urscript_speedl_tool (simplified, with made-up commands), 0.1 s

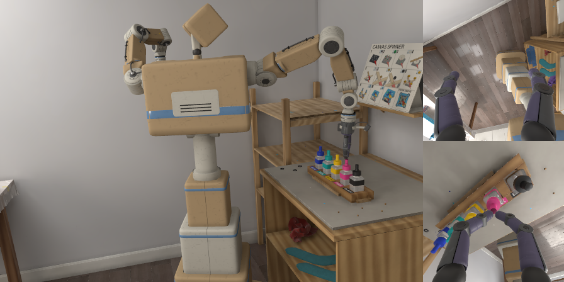R 533 504 1578, -4 100 2, -47 0 -88, 3, tips 0 -9 146, 0 11 146. L -283 228 2147, 0 100 0, 99 0 -14, 126, tips 0 75 146, 0 -74 147. Base. Camera 679, -2 24 97, 100 8 0

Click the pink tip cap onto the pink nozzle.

right: speedl(in_tool([0.004, -0.009, 0.018, 0.00, 0.00, 0.00]), a=5)
right: rq_move(255)
right: set_thumb([0.000, 0.011, 0.001])
right: set_index([0.000, -0.019, 0.001])
left: speedl(in_tool([0.000, 0.000, 0.000, 0.00, 0.00, 0.00]), a=5)
left: rq_move(0)
left: set_thumb([0.000, 0.000, 0.000])
left: set_index([0.000, 0.000, 0.000])
set_base([0.000, 0.000, 0.00])
